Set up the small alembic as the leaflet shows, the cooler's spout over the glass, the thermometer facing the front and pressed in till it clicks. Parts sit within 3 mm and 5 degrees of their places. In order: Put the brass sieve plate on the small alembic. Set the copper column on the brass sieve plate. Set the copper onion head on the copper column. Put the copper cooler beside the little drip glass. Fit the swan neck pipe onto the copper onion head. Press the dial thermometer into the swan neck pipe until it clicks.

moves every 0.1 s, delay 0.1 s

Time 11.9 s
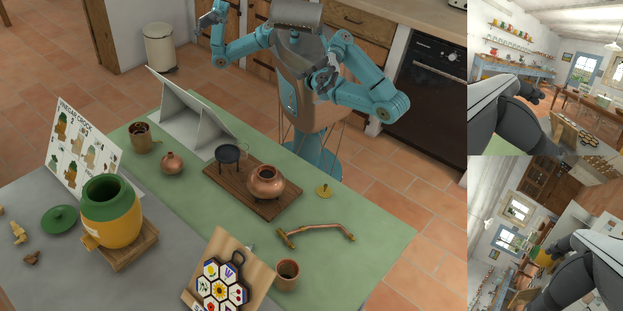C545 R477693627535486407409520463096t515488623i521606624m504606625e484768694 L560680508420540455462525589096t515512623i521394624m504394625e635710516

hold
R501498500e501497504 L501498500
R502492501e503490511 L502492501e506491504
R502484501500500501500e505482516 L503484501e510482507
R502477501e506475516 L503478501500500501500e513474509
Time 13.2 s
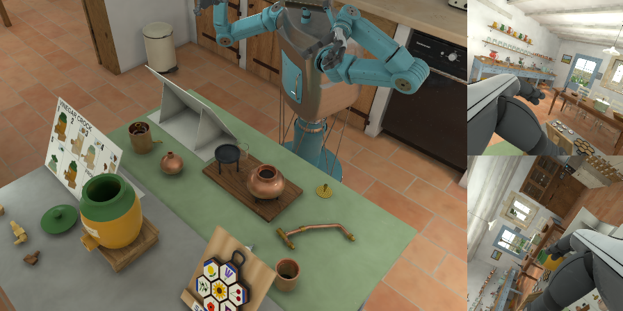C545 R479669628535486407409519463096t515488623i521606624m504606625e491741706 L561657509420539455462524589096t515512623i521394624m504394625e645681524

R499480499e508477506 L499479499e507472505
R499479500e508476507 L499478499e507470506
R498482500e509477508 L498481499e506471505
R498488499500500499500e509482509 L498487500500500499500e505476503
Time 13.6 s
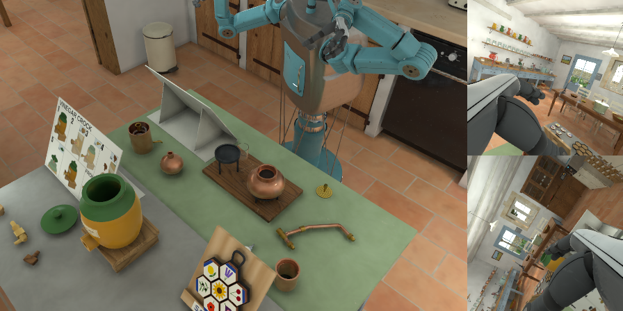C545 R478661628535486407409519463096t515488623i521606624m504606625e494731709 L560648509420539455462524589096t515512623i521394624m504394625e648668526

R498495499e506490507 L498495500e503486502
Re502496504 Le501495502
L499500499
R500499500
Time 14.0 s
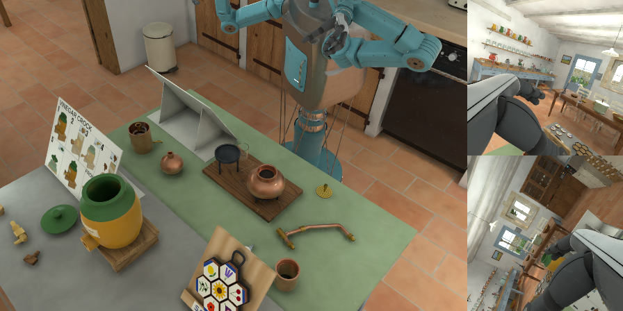C545 R477660627535486407409520463096t515488623i521606624m504606625e496729711 L560647508420540455462525589096t515512623i521394624m504394625e649665527

hold
hold
R500500500 B501502502
B504510512
B509522527
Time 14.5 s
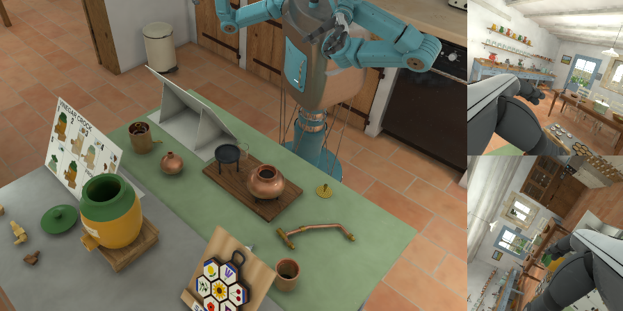C545 R478660626535485408409519462096t515488623i521606624m504606625e495729707 L561647508420540454462525589096t515512623i521394624m504394625e651665525

B513535543
B517546555
B519553563
B520556568
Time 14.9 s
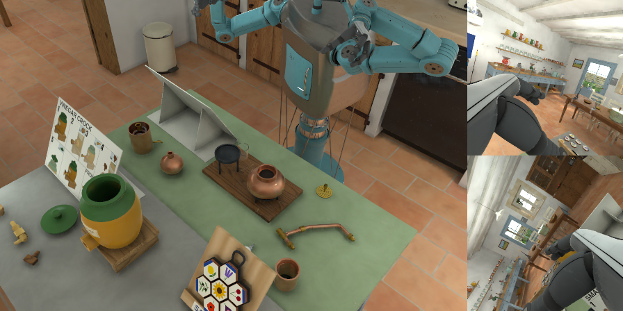C545 R481660597546485412414520452096t515488623i521606624m504606625e489729682 L577647489426540445451525584096t515512623i521394624m504394625e663665518

B519556568
B518552564
B516546556
B513536545
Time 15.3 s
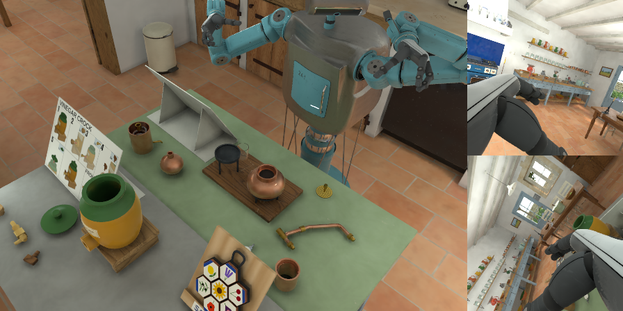C545 R497660542565486425428520434096t515488623i521606624m504606625e485729622 L615647458440540430434525571096t515512623i521394624m504394625e695665506

B509525531
B505512515
hold
hold
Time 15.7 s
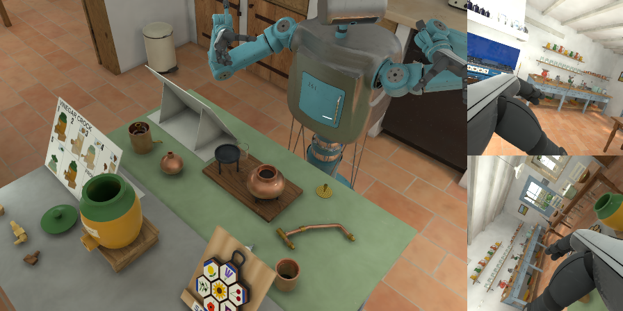C545 R506660524570486430433520428096t515488623i521606624m504606625e487729608 L630647450446540426428524565096t515512623i521394624m504394625e703665504

hold
hold
hold
hold
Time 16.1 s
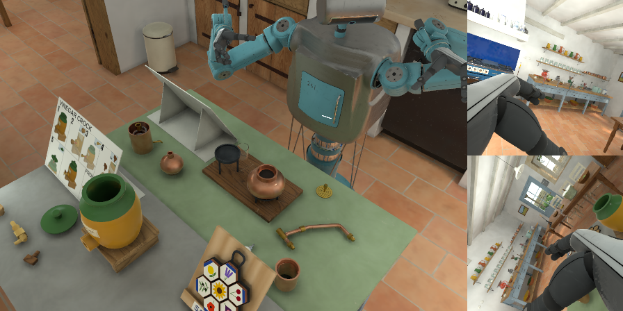C545 R505660525570486430433520429096t515488623i521606624m504606625e487729608 L629647451446540426428525565096t515512623i521394624m504394625e703665504

R506509498502499502500t500501500i500499500m500499500
R513520495504497505500t500506501i500494501m500493500
R520530492506495508500t500511501i500489501m500488500
R525537490508493511500t500515501i500486501m500488500
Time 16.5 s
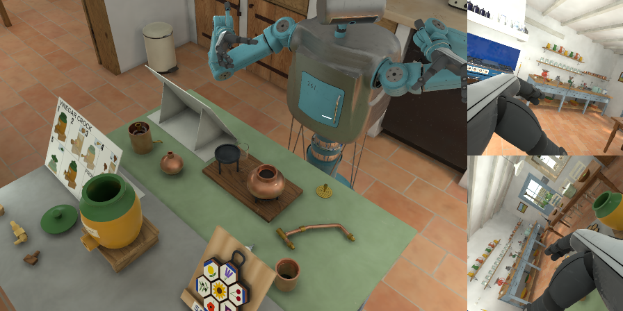C545 R508666524573491432434519427094t515492624i521601625m504602625e488731609 L629647451446540426428525565096t515512623i521394624m504394625e703665504

R528542488510493512500t500513500i500488500m500488500
R530543488509492513500t500512500i500489500m500488500
R530542488509492513500t500513500i500489500m500488500
R530542489509492514500t500512500i500489500m500488500
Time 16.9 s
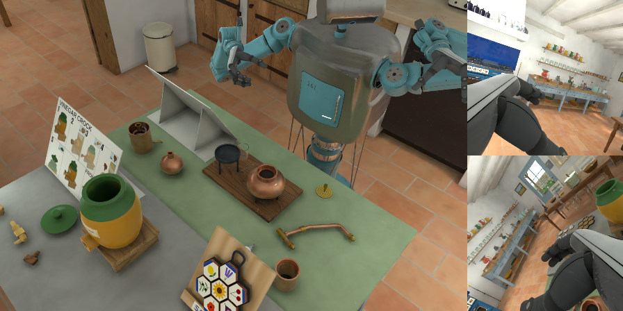C545 R521684519579513440439517423061t515509624i521585626m504586625e489734609 L629647451446540426428525565096t515512623i521394624m504394625e703665504

R530542488508493514500t500503500i500499500m500499500
R531542488507493514500t501512498i500493499m500496499
R531542488507492514500t500502500i500496500m500496500
R531542488507492515500t500501500
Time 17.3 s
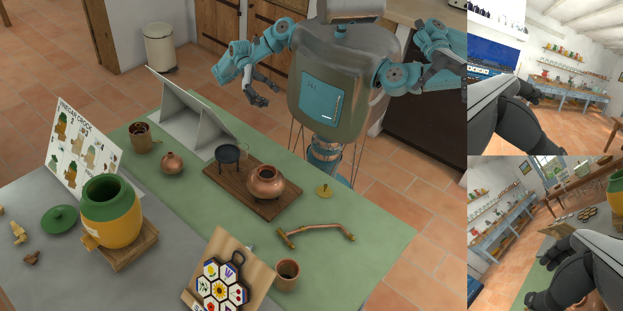C545 R532700515580533450443515419046t515518624i521578625m504580625e491735606 L629647451446540426428525565096t515512623i521394624m504394625e703665504

R531542487507492515500t500505500i500496500m500498500
R531542488506493515500t500499500i500500499m500499500
R531543488506493515500i500501500
R532543488505492515500
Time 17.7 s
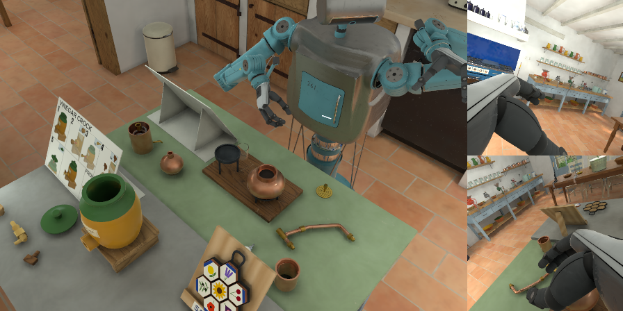C545 R545719510576554463450512414036t516523624i521572625m504575625e494738599 L629647451446540426428525565096t515512623i521394624m504394625e703665504

R532543488505492515500
R531543488504493515500
R530543488504493515500
R531544488503493515500
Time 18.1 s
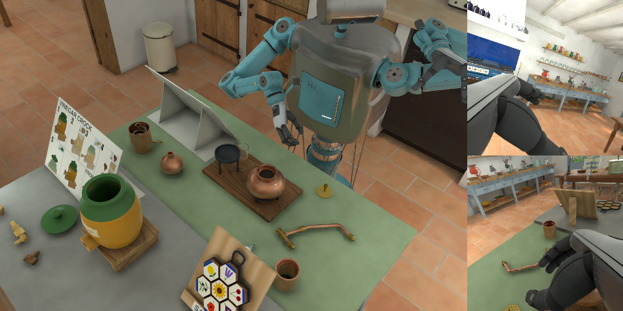C545 R558738505565572476458508410040t515519624i521574625m504575625e500741591 L629647451446540426428525565096t515512623i521394624m504394625e703665504

R531544488503492515500
R531544488503492515500
R529543489502493515500
R528541490501493515500
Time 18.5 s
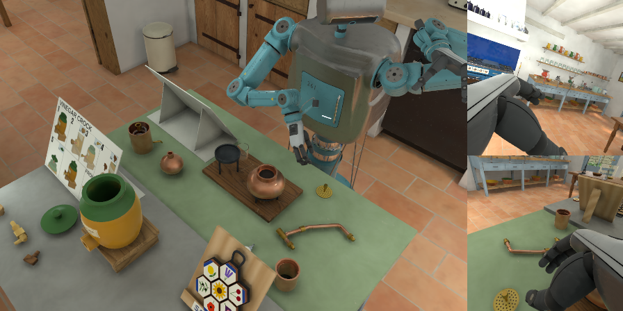C545 R572760500548587487468504405040t515519624i521574625m504575625e511744580 L629647451446540426428525565096t515512623i521394624m504394625e703665504

R522533492500494512500e517502485
R515523494500496508500
R507512497
hold
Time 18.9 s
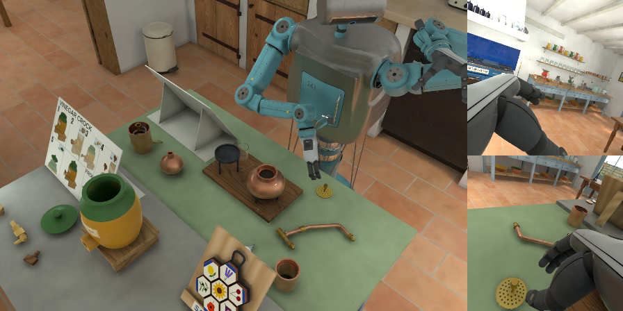C545 R579772497535593491475500403040t515519624i521574625m504575625e516745575 L629647451446540426428525565096t515512623i521394624m504394625e703665504

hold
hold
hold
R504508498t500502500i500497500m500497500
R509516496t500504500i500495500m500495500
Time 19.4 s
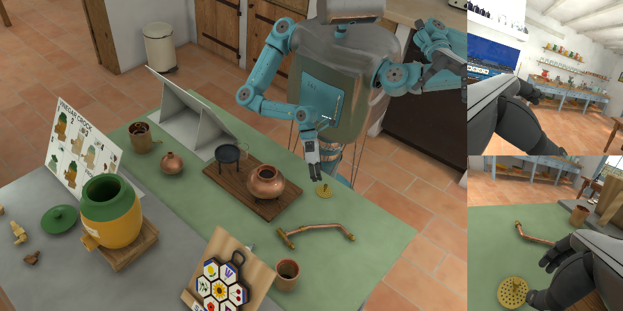C545 R580774497535593491475500403039t515520624i521574626m504574625e518746575 L629647451446540426428525565096t515512623i521394624m504394625e703665504

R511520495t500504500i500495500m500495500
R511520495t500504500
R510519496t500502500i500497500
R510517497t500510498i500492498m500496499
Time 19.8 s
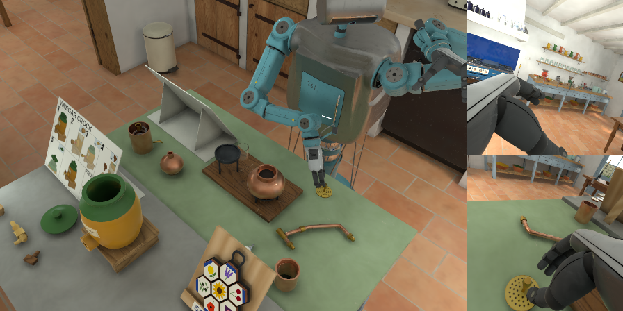C545 R585782495535593491475500403030t516524624i521568626m504569625e523749575 L629647451446540426428525565096t515512623i521394624m504394625e703665504

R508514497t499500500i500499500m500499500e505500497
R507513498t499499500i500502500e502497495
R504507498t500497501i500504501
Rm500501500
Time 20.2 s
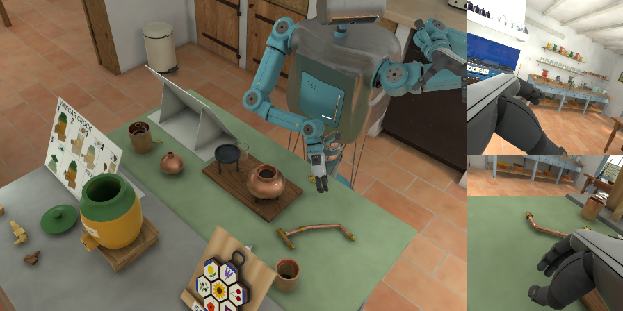C545 R588787494535593491475500403027t515526624i521567625m504568625e524749574 L629647451446540426428525565096t515512623i521394624m504394625e703665504

hold
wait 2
R496491502t500497500i500503500m500503500
R493481504t500494500i500506500m500506500
R489471508
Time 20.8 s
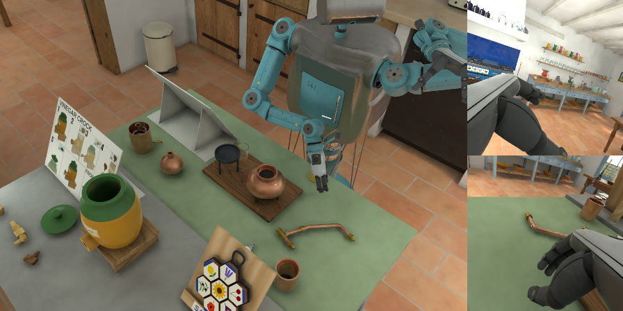C545 R586784495535593491475500403033t515523624i521571626m504571625e523748574 L629647451446540426428525565096t515512623i521394624m504394625e703665504

R486466513501499500500
R483472522e477491508
R482482531e475495517
R481492536e476500525
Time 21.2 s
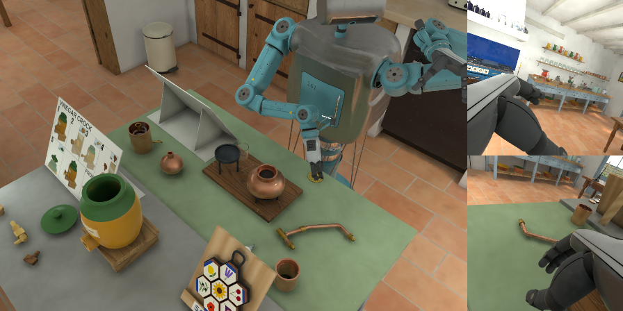C545 R579772503535593491476500403039t515520624i521574626m504574625e514745578 L629647451446540426429525565096t515512623i521394624m504394625e703665504

R483498536500500500500e479503529
R488503530e485504525
R492504521500501500500
R496503511
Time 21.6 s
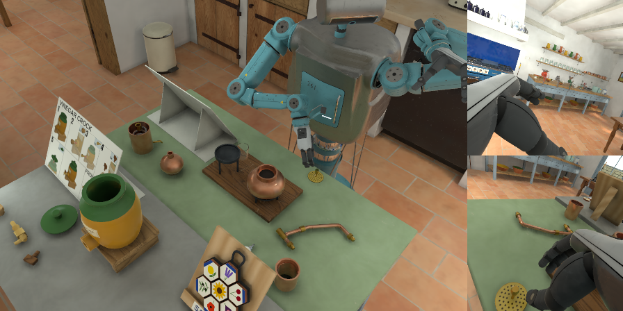C545 R574772515535593491475500403039t515520624i521574626m504574625e508746586 L629647451446540426429525565096t515512623i521394624m504394625e703665504

hold
hold
hold
R505508498t500505500i500494500m500495500
R510517497
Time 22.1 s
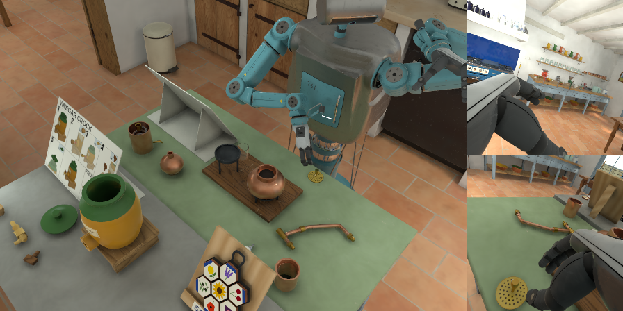C545 R574774516535593491475500403037t515521624i521573626m504573625e507747589 L629647451446540426428525565096t515512623i521394624m504394625e703665504

R513521496m500495500
R513520496t500506499i500496499m500498500
R511519496500499500500t500501500i500499500
R509517496t500504499i500497499m500499499
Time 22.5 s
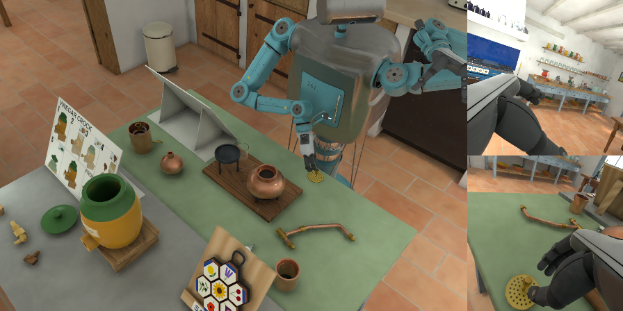C545 R579782515535593491475500403026t515527624i521567625m504569625e512751589 L629647451446540426428525565096t515512623i521394624m504394625e703665504

R508514497500500500500t500498500i500502500m500499500e507503497
R507512498i500502500m500500501
R504507498t500498501
R502503500
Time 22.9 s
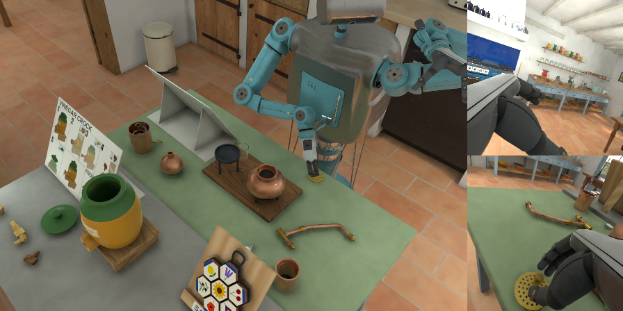C545 R582787514535593491475500403028t515525624i521568625m504568626e515752588 L629647451446540426428525565096t515512623i521394624m504394625e703665504

hold
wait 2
Rt500506500i500496500m500494499
hold
Rt500505500i500496500m500494500
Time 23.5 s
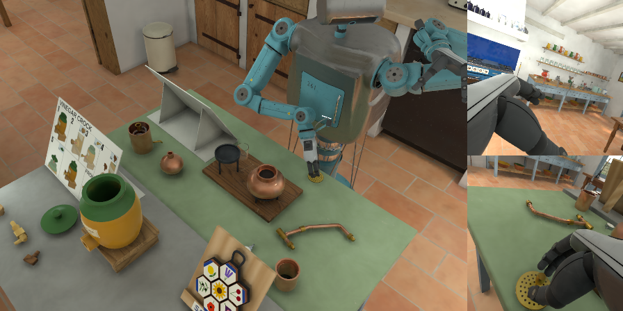C545 R582787514535593491475500403023t515528625i521566625m504565625e515753588 L629647451446540426428525565096t515512623i521394624m504394625e703665504

Rt500505500i500496500m500495500
Rt500504500i500496500m500495500
Rt500505500i500496500m500495500
Rt500505500i500496500m500496500
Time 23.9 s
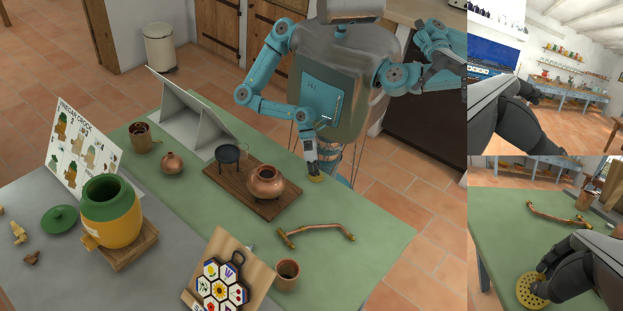C545 R582787514535593491475500403011t515534625i521561625m504559625e515753588 L629647451446540426428525565096t515512623i521394624m504394625e703665504

Rt500500499i500496500m500499500
Rt500502499i500499500m500499499
Rt500506498i500498499m500498499
Rt501511497i500497498m500497498
Ri500496499
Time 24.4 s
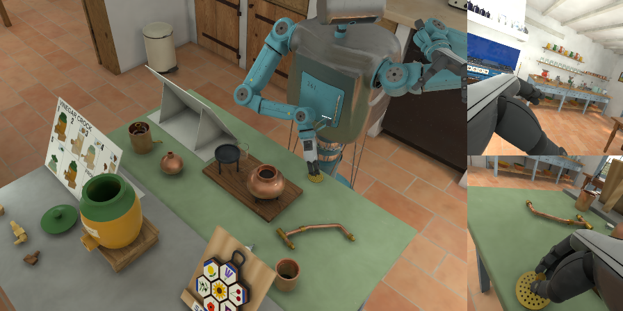C545 R582787514535593491475500403008t515535624i521559625m504557625e515753588 L629647451446540426428525565096t515512623i521394624m504394625e703665504

Rm500496499
Rt500506498m500497499
hold
hold
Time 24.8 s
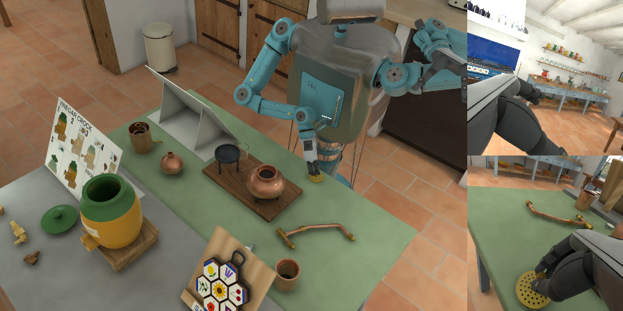C545 R582787514535593491475500403007t516536624i522559626m504557625e515753588 L629647451446540426428525565096t515512623i521394624m504394625e703665504

R499488498
R497475496
R493463489
R488456483500501500500e492480478
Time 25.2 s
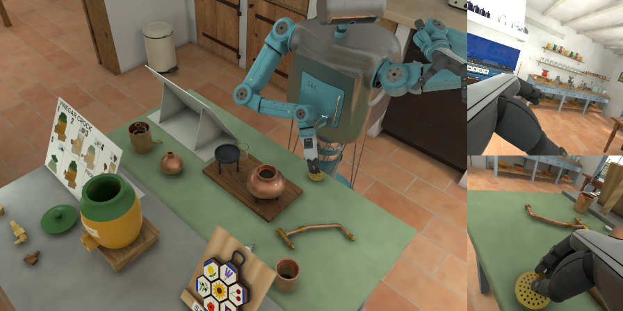C545 R582783513535593491475500403007t515536624i522559625m504557625e514751586 L629647451446540426428525565096t515512623i521394624m504394625e703665504

R483454478500502500500t500508498i499495498e492476475
R480455475500503501500t500509498m500497499e493475477
R477457474500505501500e493475479
R474458474500506500500m501496499
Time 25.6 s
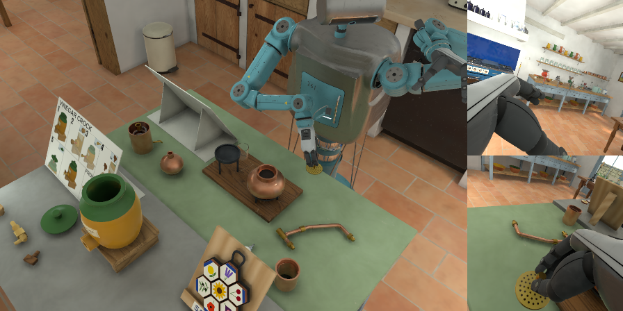C545 R575764504534594490473500404007t515536624i521559625m504557625e511742577 L629647451446540426428525565096t515512623i521394624m504394625e703665504

R470461475500507500500i500494498
R466462477500508500500
R462465482499511500500
R457470486499513500500
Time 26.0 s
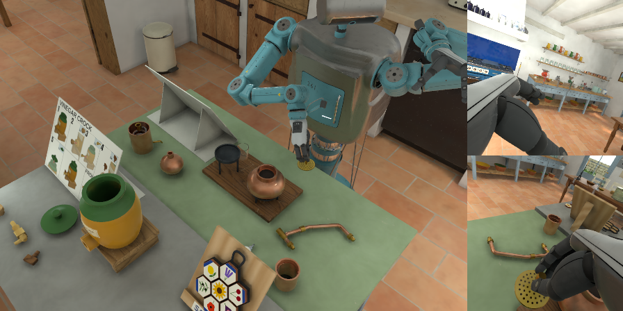C545 R561745493533594487462500408007t515536625i521559625m504557626e507730570 L629647451446540426428525565096t515512623i521394624m504394625e703665504

R451479490500515501500
R448489492500517500500e485489508
R450502493500518500500
R456514494500517500500
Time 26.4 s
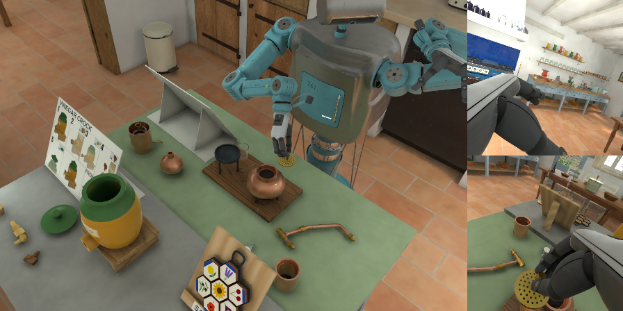C545 R540738488529593479442500419007t515536625i521559625m504557626e501726573 L629647451446540426428525565096t515512623i521394624m504394625e703665504

R470520496500512500500
R485521498499506500500
R495513499
R499505500500501501500
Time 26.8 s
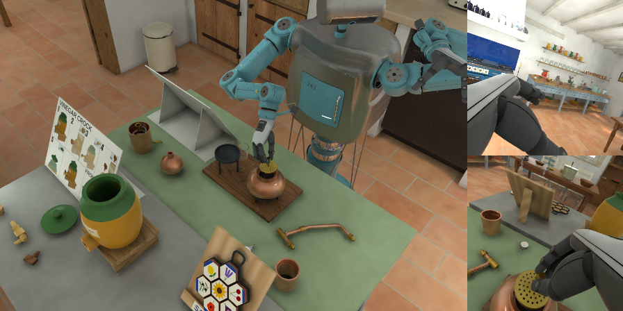C545 R529746487526593475431500428007t515536625i521559625m504557626e501730576 L629647451446540426428525565096t515512623i521394624m504394625e703665504

hold
hold
R501500500
R501502500502500502500
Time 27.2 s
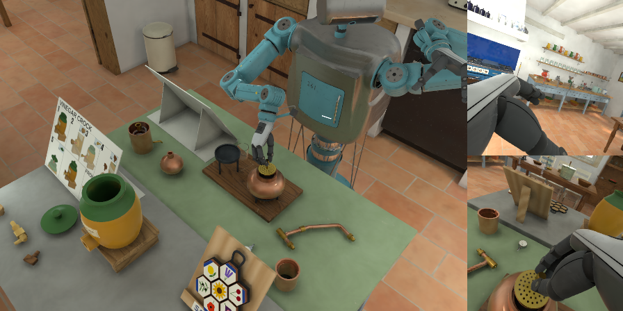C545 R529746487525594475430500429007t515536625i521559625m504557626e501730576 L629647451446540426428525565096t515512623i521394624m504394625e703665504

R502504500504500504500
R502504500505499506500
R501505500504499505500
R500506500
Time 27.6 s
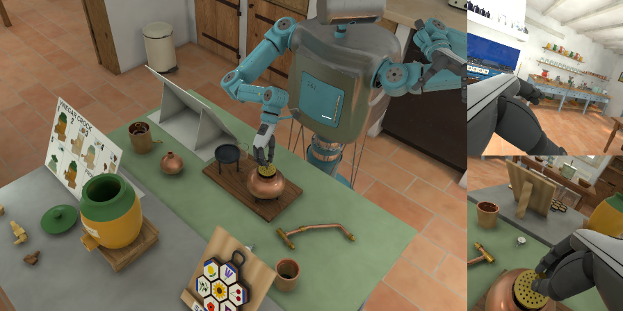C545 R529748487519596480431499428007t515536625i521559625m504557626e502728574 L629647451446540426428525565096t515512623i521394624m504394625e703665504

R500506500t502509497m500496498
R500506500
R500506500
R500506501
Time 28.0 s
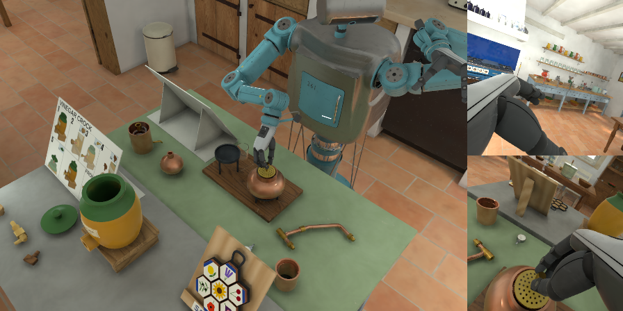C545 R529751487518596481431499428007t516536624i521559625m504557625e502729574 L629647451446540426428525565096t515512623i521394624m504394625e703665504

R500506501
R500506500
R500506500
R500505500
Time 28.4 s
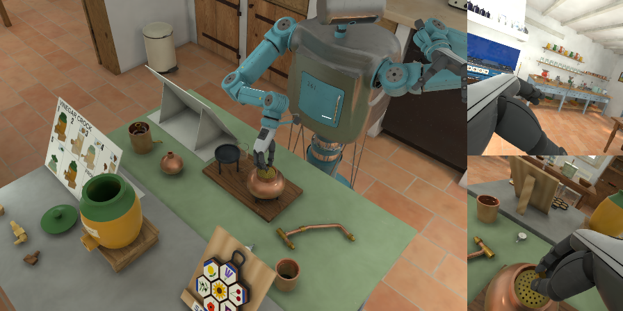C545 R529753487519596481431499428007t516536624i521559625m504557625e503730575 L629647451446540426428525565096t515512623i521394624m504394625e703665504

R500504500
R500503500
hold
Rt500509497
hold
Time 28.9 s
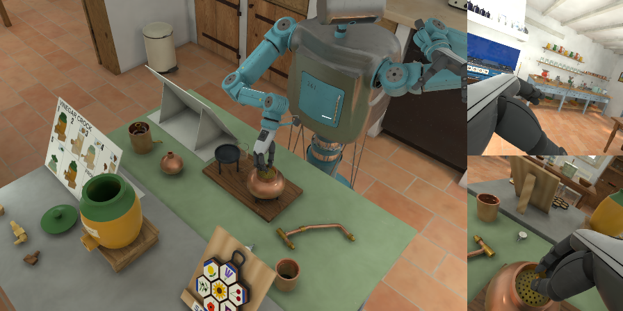C545 R529755487518596481431499428009t516535624i522560625m504558625e503731575 L629647451446540426428525565096t515512623i521394624m504394625e703665504

Rt500508498i499495498
Rt500503499i500498499m500499499
Rt500499500i500501500m500501500
hold
Rt500499500i500502500m500502500
Rt500498500i500502500m500503500
Rt500496500i500504500m500504500
Rt500491500i500508500m500509500
Ri500506500m500508500
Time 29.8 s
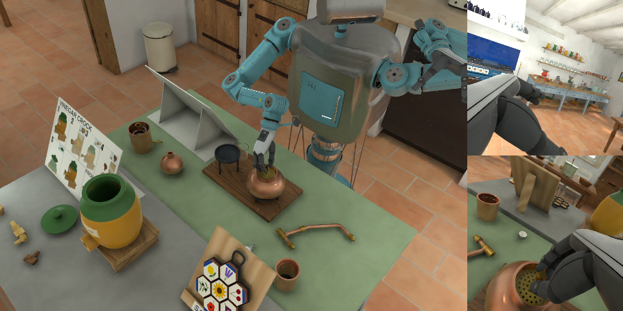C545 R529755487518596481431499428019t516530624i522565625m504563625e503731575 L629647451446540426428525565096t515512623i521394624m504394625e703665504

Rt499495500
hold
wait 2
R498493501e497493499
R496483503
